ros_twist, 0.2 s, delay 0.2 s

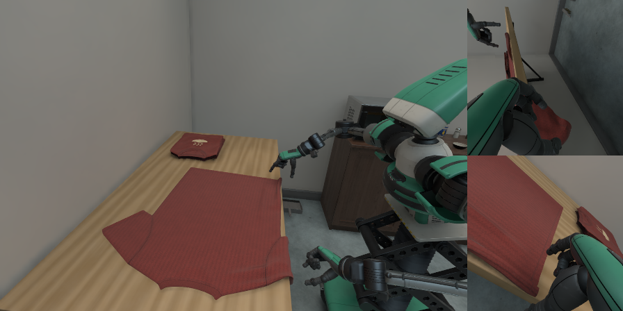R 533 -203 858, 19 -1 -98, 98 -1 19, 63, tips 15 -6 124, 16 100 125, 6 44 74, -10 40 66, -22 39 59. L 462 296 771, 71 -2 -70, 1 100 -2, 32, tips 15 -14 124, 15 -79 125, 6 -44 74, -10 -40 66, -22 -39 60. Base. Camera 653 891 1434, 10 -90 -42, -99 -13 4

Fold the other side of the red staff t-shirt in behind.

right_twist: {linear: {x: -0.012, y: -0.007, z: -0.012}, angular: {x: -0.01, y: -0.29, z: 0.00}}
right_gripper: {position: 0.055}
right_thumb: {thumb_x: 0.000, thumb_y: -0.033, thumb_z: -0.009}
right_index: {index_x: 0.000, index_y: 0.038, index_z: -0.008}
right_middle: {middle_x: 0.000, middle_y: 0.000, middle_z: 0.013}
right_ring: {ring_x: 0.000, ring_y: -0.005, ring_z: 0.010}
right_little: {little_x: -0.005, little_y: 0.000, little_z: 0.010}
left_twist: {linear: {x: 0.008, y: -0.003, z: -0.011}, angular: {x: 0.01, y: -0.07, z: 0.00}}
left_gripper: {position: 0.032}
left_thumb: {thumb_x: 0.000, thumb_y: 0.000, thumb_z: 0.000}
left_index: {index_x: 0.000, index_y: 0.000, index_z: 0.000}
left_middle: {middle_x: 0.000, middle_y: 0.000, middle_z: 0.000}
left_ring: {ring_x: 0.000, ring_y: 0.000, ring_z: 0.000}
left_little: {little_x: 0.000, little_y: 0.000, little_z: 0.000}
cmd_vel: {linear: {x: 0.000, y: 0.000}, angular: {z: 0.00}}
